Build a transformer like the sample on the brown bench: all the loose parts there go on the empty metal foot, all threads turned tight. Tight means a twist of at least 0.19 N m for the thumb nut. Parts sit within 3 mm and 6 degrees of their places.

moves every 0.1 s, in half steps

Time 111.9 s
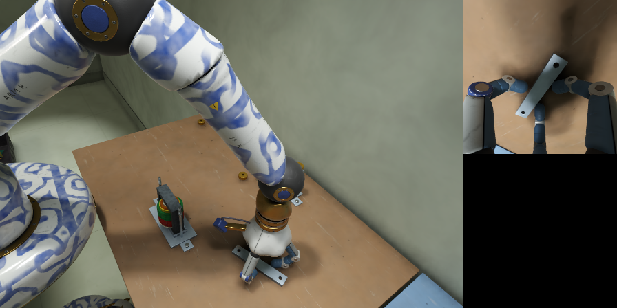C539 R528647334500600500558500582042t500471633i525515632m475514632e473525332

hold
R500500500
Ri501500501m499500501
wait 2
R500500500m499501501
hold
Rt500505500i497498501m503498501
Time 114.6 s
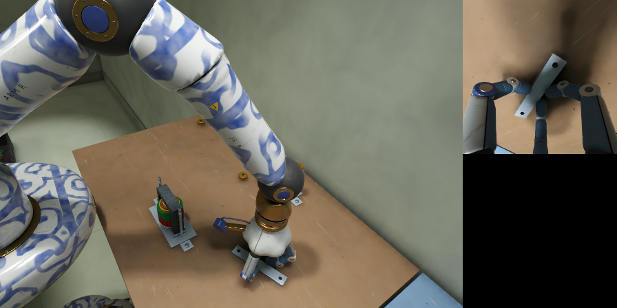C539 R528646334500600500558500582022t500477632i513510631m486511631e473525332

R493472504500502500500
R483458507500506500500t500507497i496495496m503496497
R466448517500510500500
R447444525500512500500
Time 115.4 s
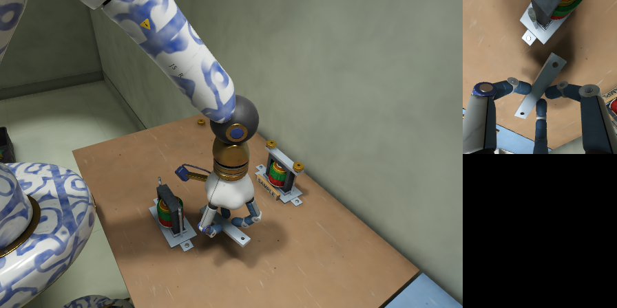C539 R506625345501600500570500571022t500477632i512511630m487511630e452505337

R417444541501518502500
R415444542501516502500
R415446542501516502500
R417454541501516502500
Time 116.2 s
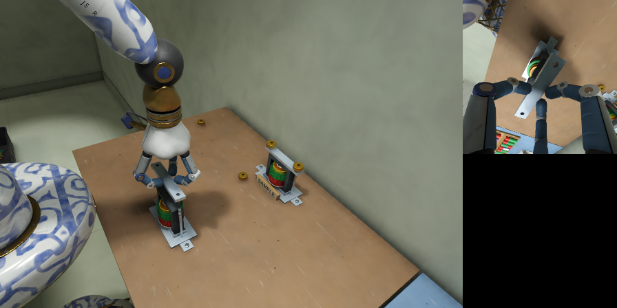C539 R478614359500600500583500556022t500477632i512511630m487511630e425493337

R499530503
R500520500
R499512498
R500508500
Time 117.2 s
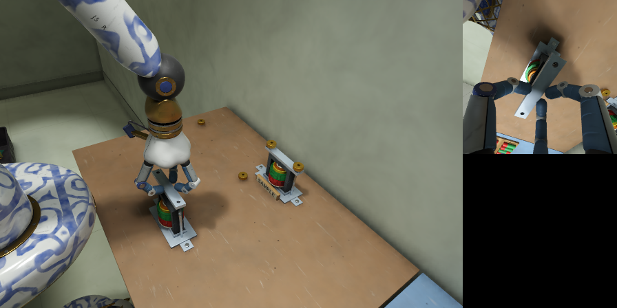C539 R478619359500600500583500556022t500477632i512511630m487511630e429494339

R502500499505500496500
R500500500507500496500
R500500500510500497500
R500504500510500497500
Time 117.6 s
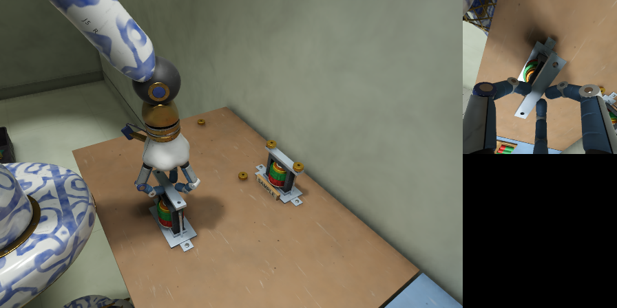C539 R479619359503600506583495556022t500477632i512511630m487511630e429494337

R502508499
R500508500
R500508500
R500510500
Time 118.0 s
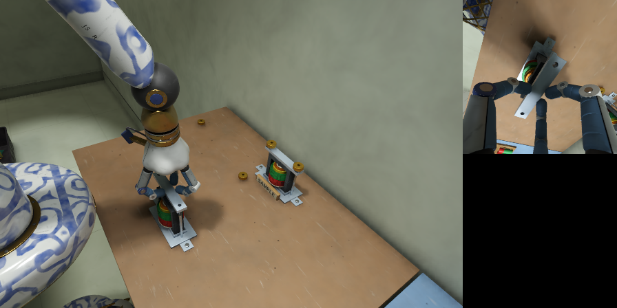C539 R479621359503600507582493556022t500477632i512511630m487511630e430494337

R500510500
R500510500
R499510498
R500510500
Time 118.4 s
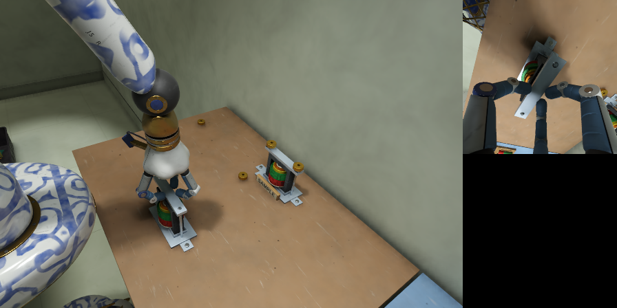C539 R479623359503600507583493556022t500477632i512511630m487511630e432495338

R500508500
R500508500
R500510500
R500508500
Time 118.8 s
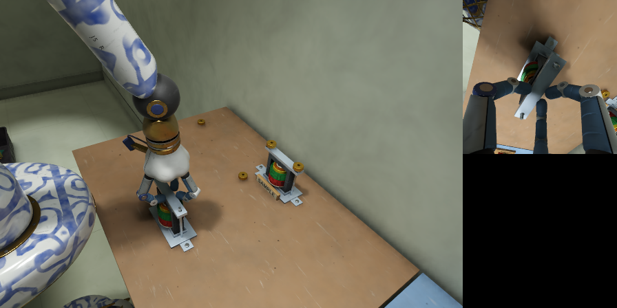C539 R479625359503600507582493556021t500477632i512511630m487511630e433496339

R500498500
hold
R500500500
hold
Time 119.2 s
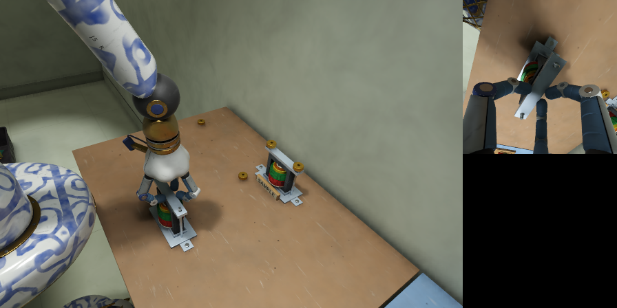C539 R479625359503600507582493556021t500477632i512511630m487511630e433496339

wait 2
R500498500i498496498
Rt500505498i500497499m500497499
R500498500t500500499i506500501m495500501
R500496500t500495501i511503502m490503502
R500494500i512504502m489503502
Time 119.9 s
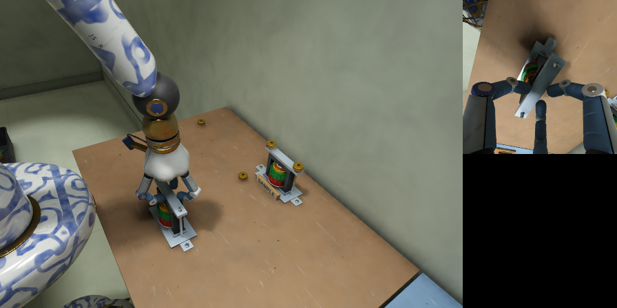C539 R479624359503600507582493556031t500475633i518512631m481512631e433495339

R500494500t500495500i509503501m490503502
R500490500t500498500i504501501m496501501
R503482501500498500500
R506466506498488501500
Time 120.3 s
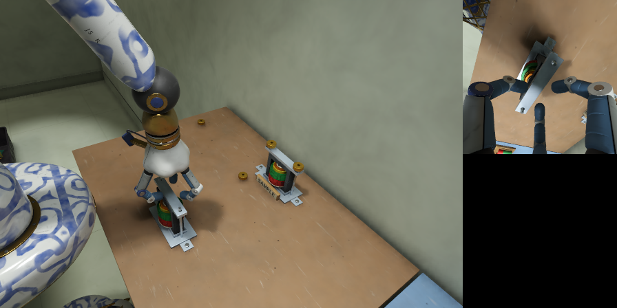C539 R479621359503600507582493557041t500471633i524514633m475514632e431495338

R515458514498472501500
R536468535498454501500
R560486557498438501500
R572506568496432501500
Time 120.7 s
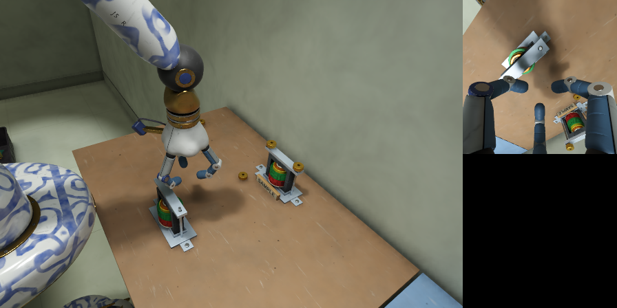C539 R488616368500600506555495583041t500471633i524514633m475514632e433496339

R572518568496432501500
R569524566498432501500
R569528566499432498500
R568532569499432496500
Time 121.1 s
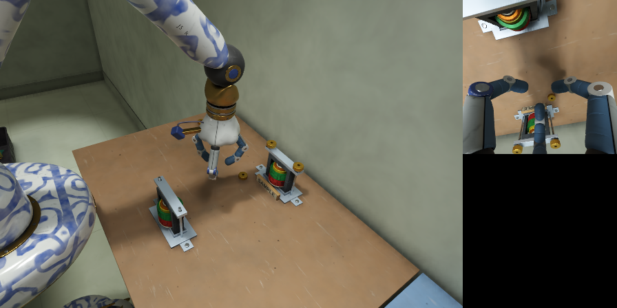C539 R503621382498600502508498600041t500471633i524514633m475514632e449505347

R567534567499430496500
R567536565499430496500
R564540562499434496500
R549546549501442496500
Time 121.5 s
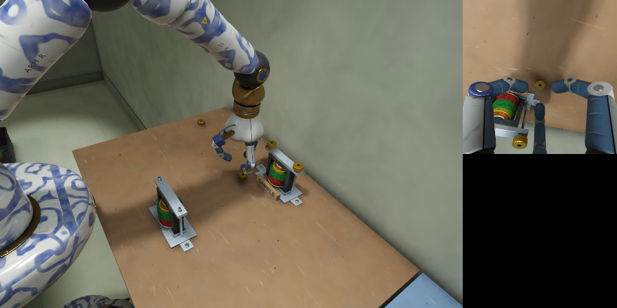C539 R517629395499600500460500591041t500471633i524514633m475514632e463519354

R534550535501454497500
R518546517501474497500
R504540507
R498528501
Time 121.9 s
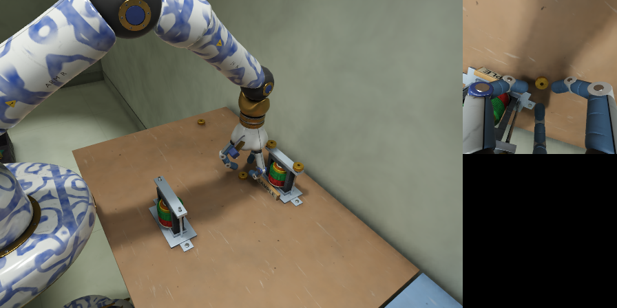C539 R520638399499600500445500584041t500471633i524514633m475514632e469528357

R499518498
R499512498
R500506500
R500502500
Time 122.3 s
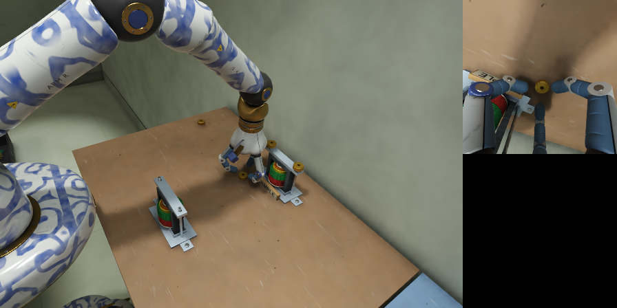C539 R520640398500600500445500584041t500471633i524514633m475514632e470530357

R500500500
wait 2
R498502501t500503499i499499499m501500499
R497504503t500506498i495497498m505497498
R495508504t500502500i499499500m501500500
R496512501t500503499i496498498m504498498
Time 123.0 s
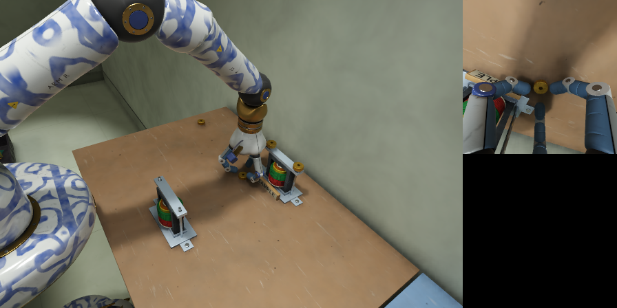C539 R519641399500600500445500584034t500476632i522512632m478513631e470530358

R497516499t500506498i493496496m507496497
R499520498t500499501i501500501m500500501
R500518500
R500512500
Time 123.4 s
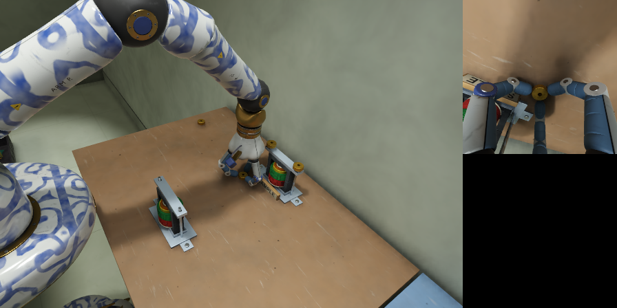C539 R519645399500600500445500584031t500476632i520511632m480512631e471532358

hold
hold
R500500500
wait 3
Rt500505500i495498500m504498500
hold
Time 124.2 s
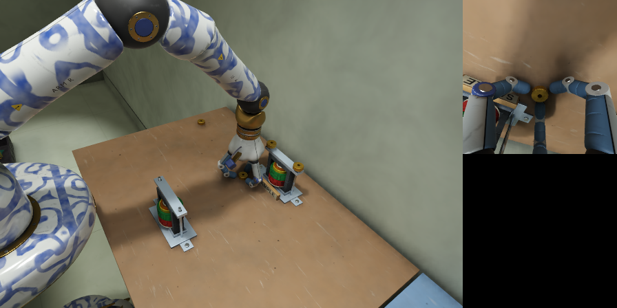C539 R519646399500600500445500584033t500476633i522512633m479512632e471532358

Rt500505500m504498500
Rt500503500i496497500m504497500
Rt500503500i496497500m504497500
Rt500498500i500499500m504497500
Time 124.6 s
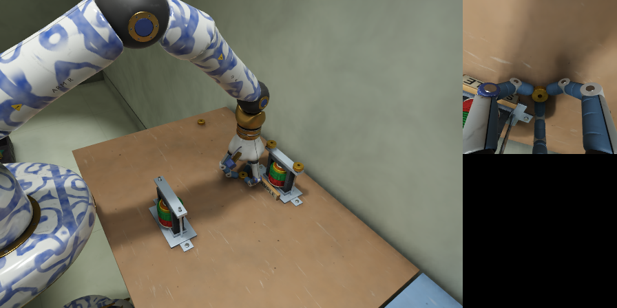C539 R519646399500600500445500584023t500480633i517510633m483509633e471532358

Rt500501498i497498497m502499498
Rt500504497i493496495m506497496
Rt500506496i492496495m506497495
hold
